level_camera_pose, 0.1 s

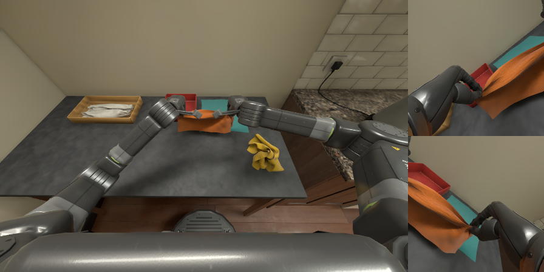R 123 440 470, 0 94 34, -6 -34 94, 0, tips 15 38 125, 22 51 126, 8 53 127, -13 47 122, -27 49 110. L -101 441 471, 0 94 34, -7 34 -94, 0, tips 16 -39 125, 22 -49 125, 8 -51 127, -13 -47 122, -28 -49 109. Base. Head 0 53. Camera 593, 0 80 60, 100 0 0
R531610367500594534494466594000t500500500i500500500m500500500r500500500l500500500 L475610368500594534493534406000t500500500i500500500m500500500r500500500l500500500 B500500500 E500500

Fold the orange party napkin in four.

R531612366500593536493464593001t505537480i496478489m497487493 L475612366500593537493537407000t503463481i496520490m497512493
